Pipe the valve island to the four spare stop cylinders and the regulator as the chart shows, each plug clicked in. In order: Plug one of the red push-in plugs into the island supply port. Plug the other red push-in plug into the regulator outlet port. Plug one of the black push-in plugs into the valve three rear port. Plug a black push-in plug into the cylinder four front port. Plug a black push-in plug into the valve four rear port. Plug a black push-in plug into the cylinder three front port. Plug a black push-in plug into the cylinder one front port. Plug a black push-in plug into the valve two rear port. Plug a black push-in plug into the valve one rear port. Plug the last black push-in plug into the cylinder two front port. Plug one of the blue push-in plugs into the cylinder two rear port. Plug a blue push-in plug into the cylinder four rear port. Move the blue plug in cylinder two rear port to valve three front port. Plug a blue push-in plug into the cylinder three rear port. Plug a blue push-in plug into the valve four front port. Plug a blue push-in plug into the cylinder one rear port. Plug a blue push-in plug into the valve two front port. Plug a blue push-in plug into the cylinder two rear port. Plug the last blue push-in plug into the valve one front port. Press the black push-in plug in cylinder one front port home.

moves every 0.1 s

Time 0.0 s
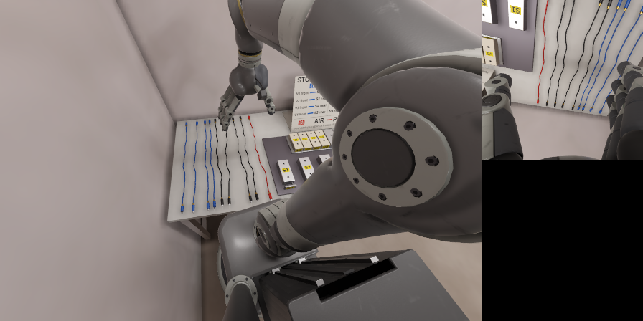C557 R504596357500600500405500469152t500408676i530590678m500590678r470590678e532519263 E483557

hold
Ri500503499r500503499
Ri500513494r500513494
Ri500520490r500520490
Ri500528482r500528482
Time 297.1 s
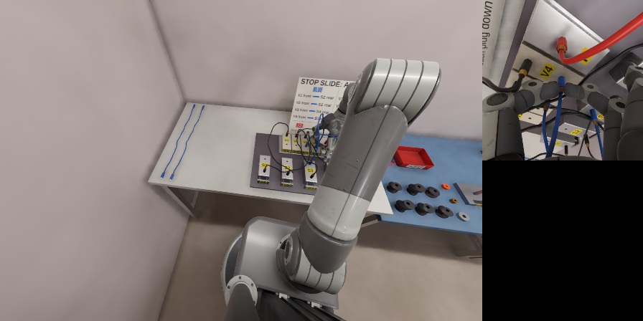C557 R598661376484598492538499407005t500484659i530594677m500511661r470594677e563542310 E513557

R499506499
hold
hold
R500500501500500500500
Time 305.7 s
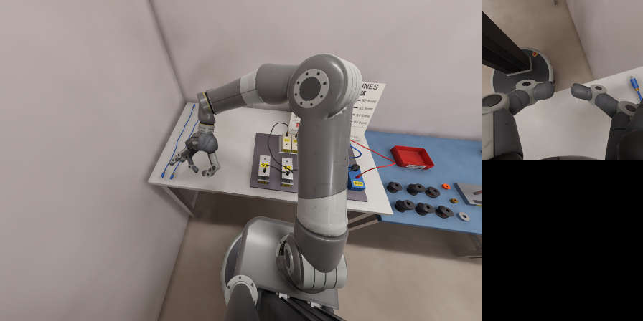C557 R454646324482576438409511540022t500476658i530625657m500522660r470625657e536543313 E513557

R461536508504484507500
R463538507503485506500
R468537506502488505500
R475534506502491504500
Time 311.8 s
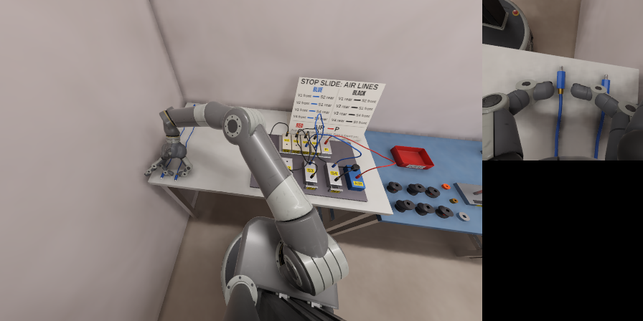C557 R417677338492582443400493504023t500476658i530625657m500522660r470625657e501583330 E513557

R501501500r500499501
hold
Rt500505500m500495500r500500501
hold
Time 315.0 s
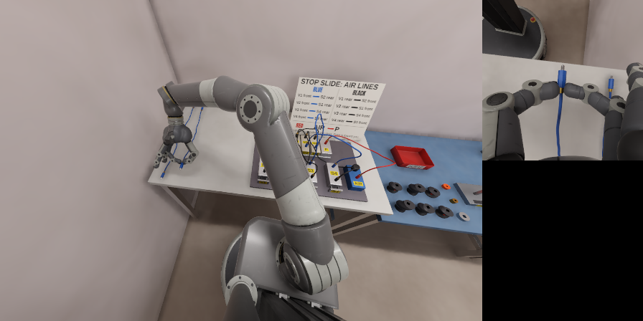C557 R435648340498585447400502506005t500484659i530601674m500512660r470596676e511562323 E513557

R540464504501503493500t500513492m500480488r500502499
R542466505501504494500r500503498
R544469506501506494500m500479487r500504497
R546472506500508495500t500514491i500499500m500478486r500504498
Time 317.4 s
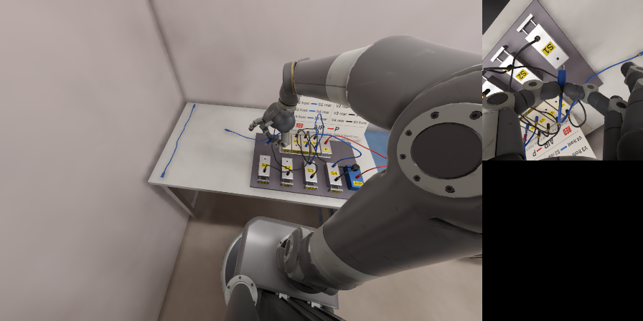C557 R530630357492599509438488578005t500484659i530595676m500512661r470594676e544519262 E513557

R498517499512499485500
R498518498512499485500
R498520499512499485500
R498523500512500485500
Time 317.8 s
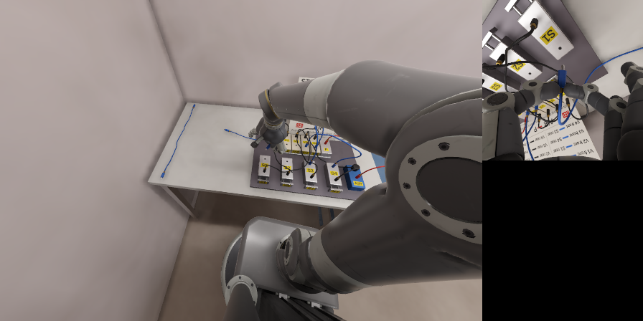C557 R530638357514596526435489575004t500484659i530594676m500512661r470594676e541519257 E513557

R498524501511500486500
R498525501510499488500
R498526502509499489500
R498524502508499491500
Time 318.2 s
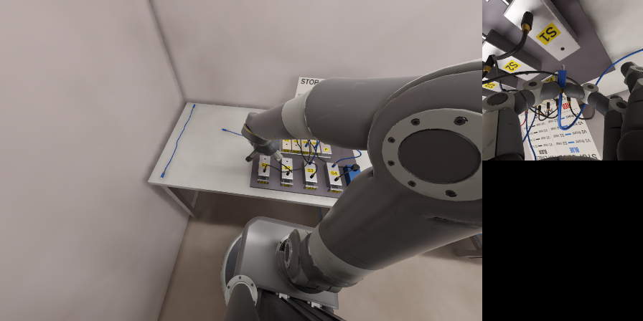C557 R531649357530587539434490574004t500484659i530594676m500512661r470594676e541520265 E513557

R498520503506499493500
R499512501504499496500
hold
Rt500517489i500499501m500475483r500499501
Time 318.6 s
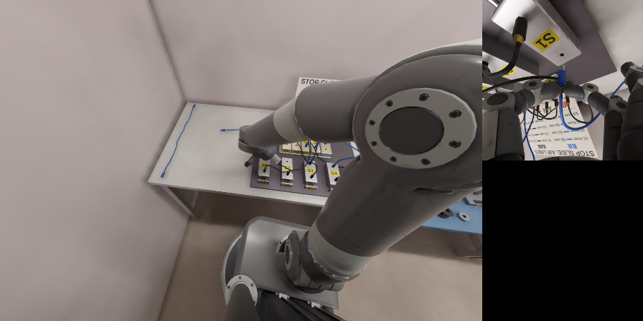C557 R531653358533584543433489573004t500484659i530594676m500512661r470594676e541521272 E513557

Rt500513491i500496502m500480487r500496502
Rt500510493i500495502m500485491r500495502
Ri500498501m500486492r500498501
Ri500501499r500501499
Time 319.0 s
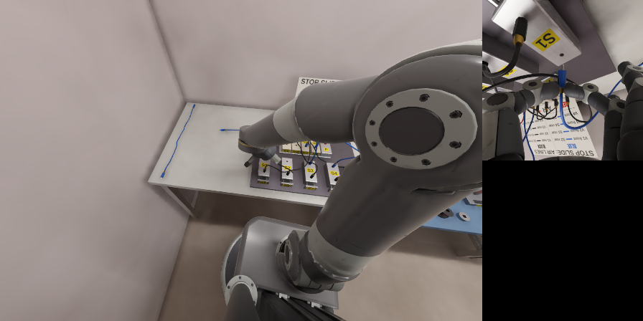C557 R530653358533584543432489573005t500484659i530591678m500512661r470591678e541521272 E513557

R499502500
R499505500501500499500
R499508500501501498500t500509494i500502499r500502499
R499510500501501498500
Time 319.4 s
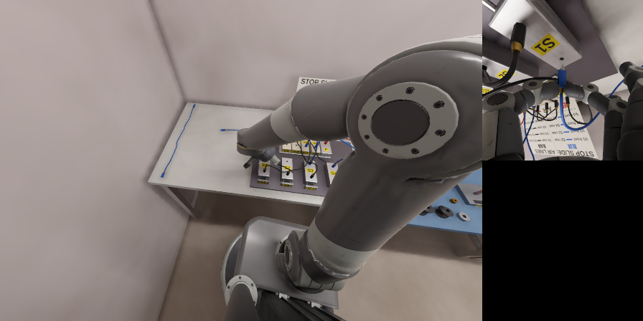C557 R530656358535583544433490573005t500484659i530593677m500512661r470593677e541522274 E513557

R500509500501500498500
R501507500
R502504501
R503503502
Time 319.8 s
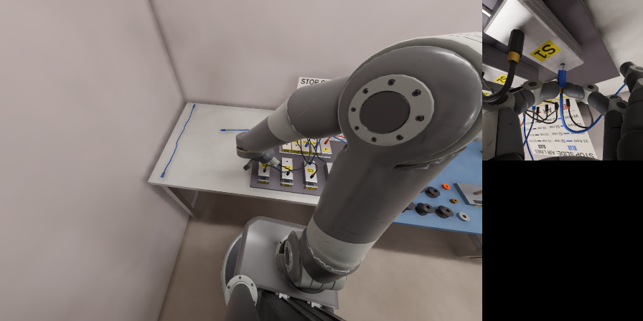C557 R531659358536582544433490573005t500484659i530593676m500512661r470593677e541523279 E513557

R503503502t500510494i500501500m500485491r500501500
R502503502
R501503501
R499502500
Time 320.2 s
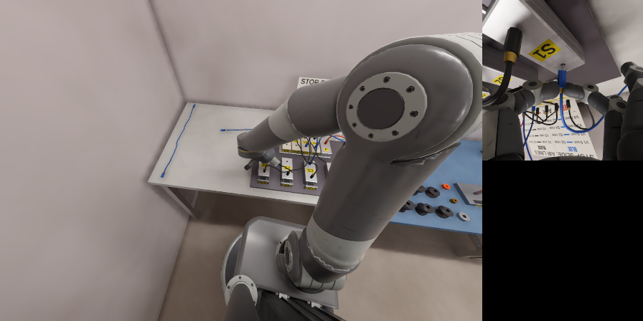C557 R531660359536582544433490573005t500484659i530595676m500512661r470594676e541524280 E513557

R498501498497500503500t500511493m500483490
R497500497493499506500t500513492m500481488
R496500498491499507500t500514491m500478486
R496500498490499507500t500516490m500475484
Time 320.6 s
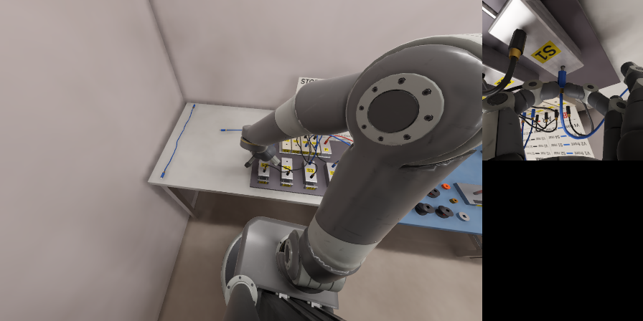C557 R530659358529589536433492574005t500484659i530594676m500512661r470594676e542523278 E513557

R496500499490499507500t500518488m500473481
R496500499491499507500t500519487m500471479
R496500499491499507500
R496501499491499508500
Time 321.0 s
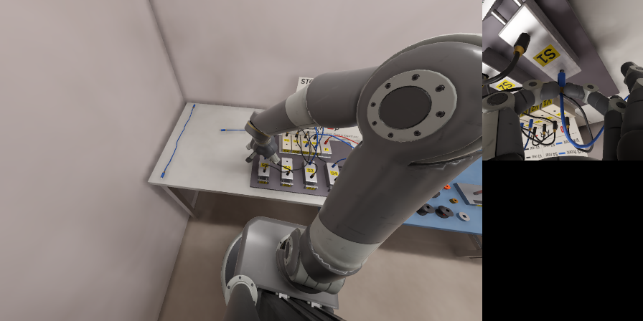C557 R528659357520595524432496573004t500484659i530594676m500512661r470594676e546523278 E513557

R497501499491500508500
R497501499491500507500
R498503499494500505500
R499505500
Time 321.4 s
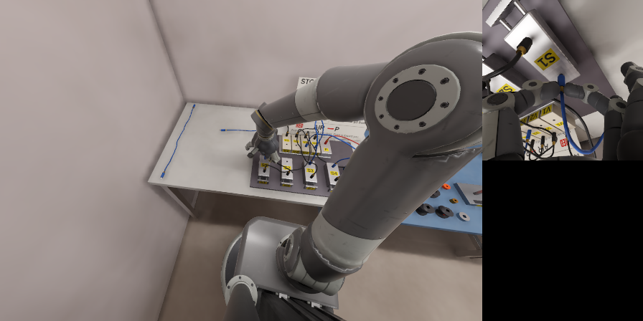C557 R528659357512598514432498574005t500484659i530594676m500512661r470594676e550524281 E513557

R498506499499500501500
R498507499
R498508499
R499508498
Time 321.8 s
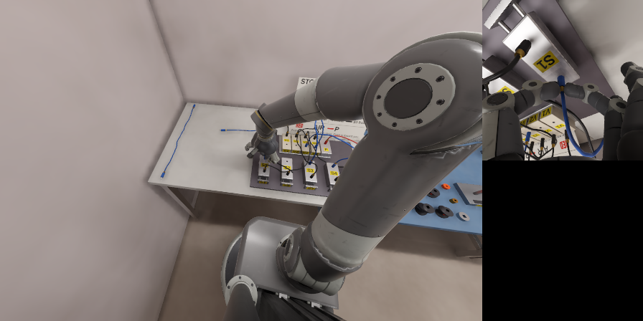C557 R527660357512598514432498574005t500484659i530594676m500512661r470594676e550525282 E513557

R499507499
R500505500
hold
hold
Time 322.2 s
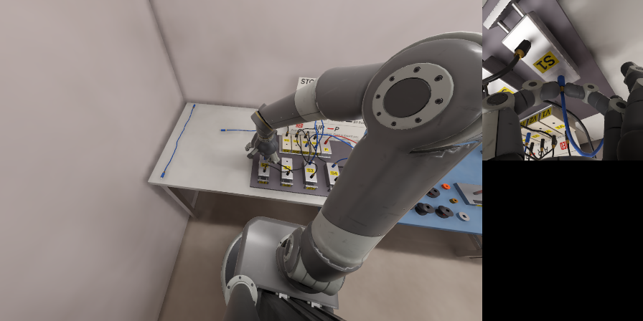C557 R527661357512598514432498574005t500484658i530594676m500512661r470594676e550525283 E513557

hold
R500500500500500500500
hold
hold
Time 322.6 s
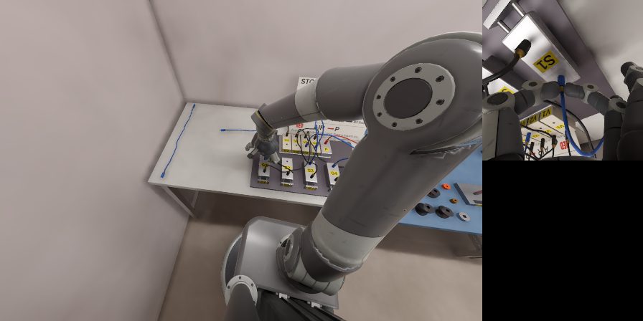C557 R527660357512598514433498574004t500484659i530594676m500512661r470594676e550525282 E513557

hold
R500500500
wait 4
Rt500518489i500503499m500473481r500503499
Rt500510493i500515492m500485489r500515492
Rt500501498i500521488m500499497r500521488
Rt500497499i500520487m500505499r500520487
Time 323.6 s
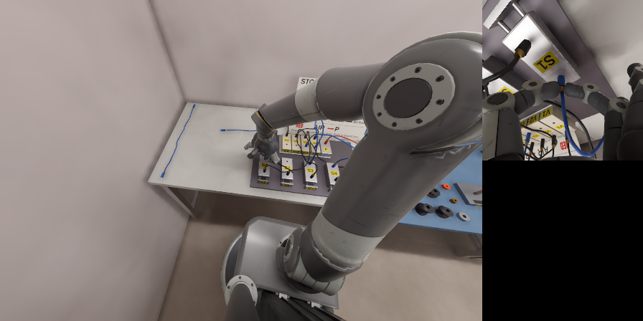C557 R527661357512598514433498574005t500484659i530606670m500512661r470606671e550525282 E513557

Ri500516489m500505499r500516489
Rt500497499i500512491m500506500r500512491
Rt500498500m500502500
hold
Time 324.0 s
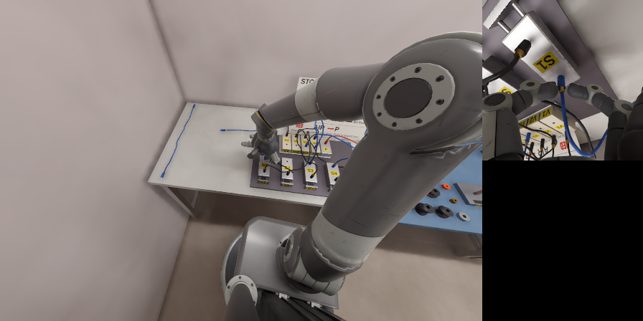C557 R527661357512598514432498574013t500481658i530624658m500517660r470624658e550525282 E513557

R499497499t500495500m500505500
R497493498r500502498
R492483498i500502498
R487469499
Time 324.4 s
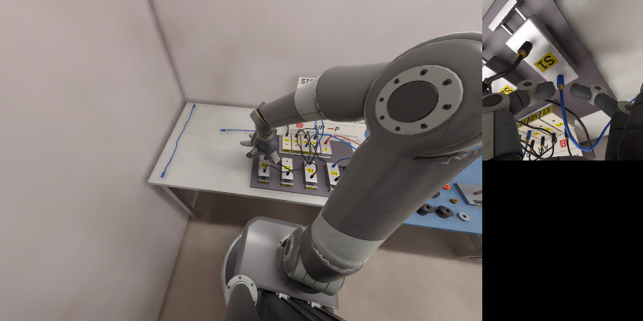C557 R526657356511598514432498574021t500477657i530623658m500522660r470623659e549523279 E513557

R482459503
R478456508499500500500r500503497
R479455512
R482453511
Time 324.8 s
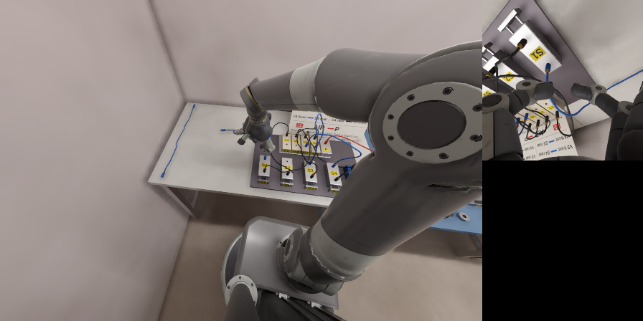C557 R517638359511598514432498574023t500476657i530623659m500522660r470623659e545521271 E513557

R487450507
R491448505
R492451508499501501500
R490457513497504503500
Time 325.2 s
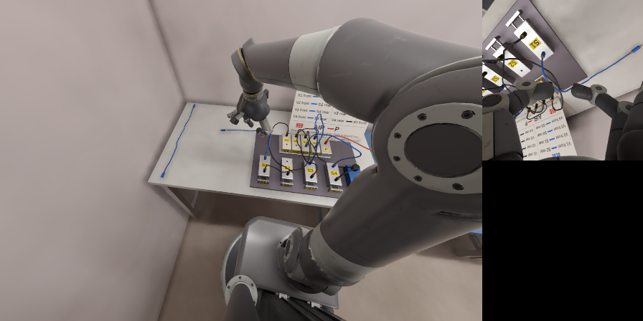C557 R512616362511599513433497574023t500476657i530623659m500522660r470622659e543520266 E513557

R489476521495508506500
R488502529494511509500
R487521533493512511500
R487529534493513512500
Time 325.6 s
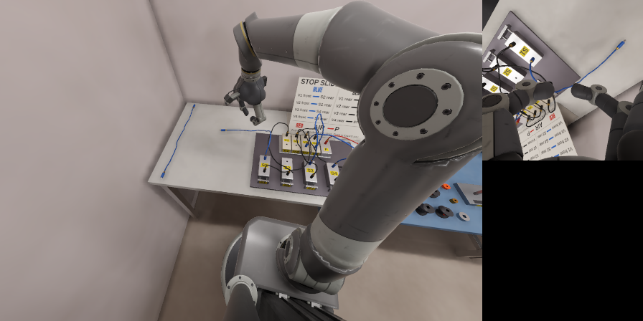C557 R506613373500600504444497583023t500476657i530623659m500522660r470622659e548525282 E513557

R487531532495513513500
R487532532496513513500e516523541
R487532532496513513500
R488532532497513513500
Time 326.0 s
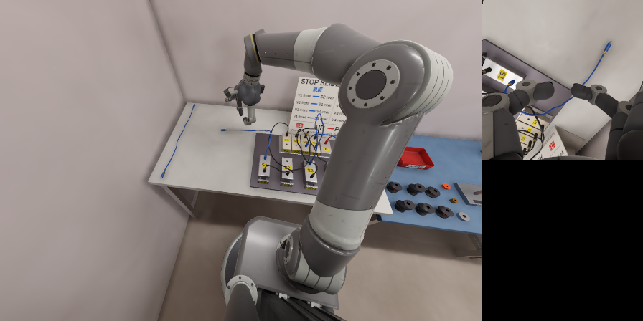C557 R499627387482598497463496593023t500476657i530623659m500522660r470622659e553535302 E513557

R487531531498513514500
R487531531499514514500
R488532532500514514500
R488532531500514514500
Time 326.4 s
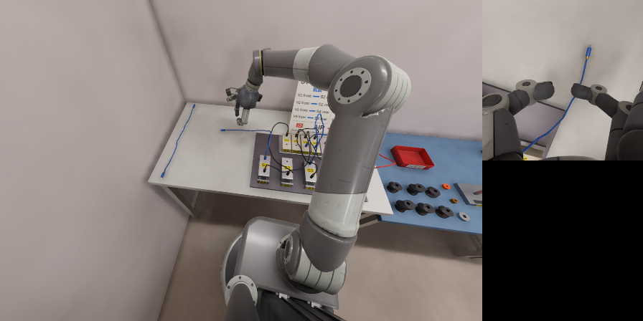C557 R493640400463593499483494598023t500476657i530623659m500522660r470622659e558546315 E513557

R487533530500514514500
R486536529501513513500
R485537525502511511500
R486535518502509508500
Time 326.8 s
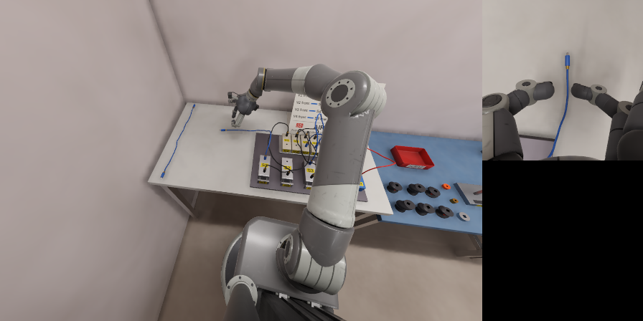C557 R486655412447585507502493600023t500476657i530623659m500522660r470622659e562558325 E513557

R489530511502506505500
R492524506501503503500
R495515502
R498507500
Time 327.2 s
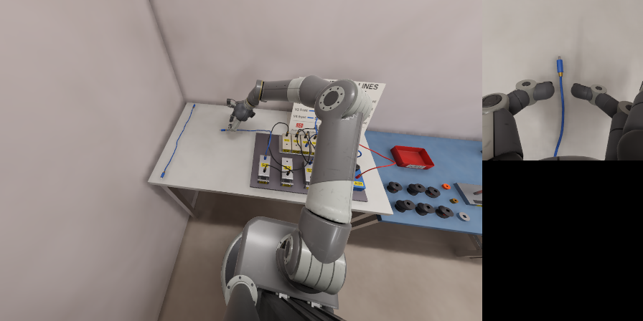C557 R482665416443582510507493600023t500476657i530623659m500522660r470622659e562565330 E513557

R500501500
hold
hold
R495504501500498500500
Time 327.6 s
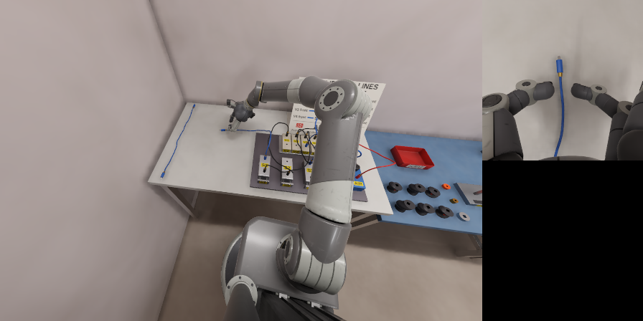C557 R481665416443582510507493599023t500476657i530623659m500522660r470622659e562565330 E513557

R489509502501495501500
R484517503501493501500
R484521503500492500500
R487521501500494500500
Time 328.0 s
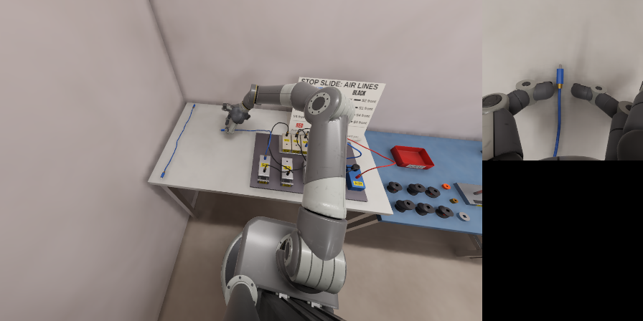C557 R475673417442581504497492600023t500476657i530623659m500522660r470622659e559573335 E513557

R492518501500497500500
R497512500
R499507500
R500504500r500502498
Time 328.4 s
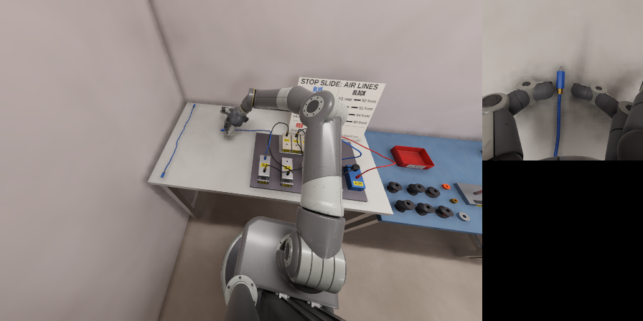C557 R473677417442581504495492600023t500476657i530623659m500522660r470623658e557577337 E513557

Rr500502498
Rr500503498
Rt500504500i500502498m500496500
Rt500505500m500495500r500502498
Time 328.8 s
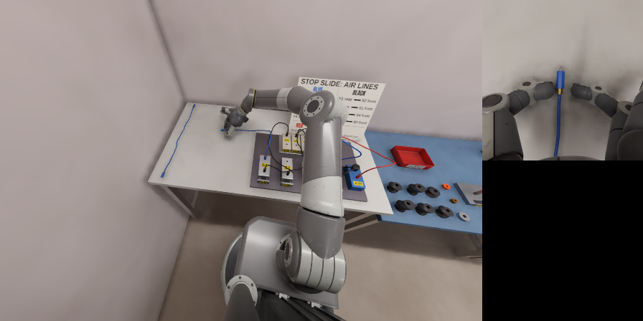C557 R473678417442581504495492600020t500477657i530622659m500521660r470625657e557577337 E513557

hold
Rt500503501m500495500
Rt500503501m500495500
Rm500495500
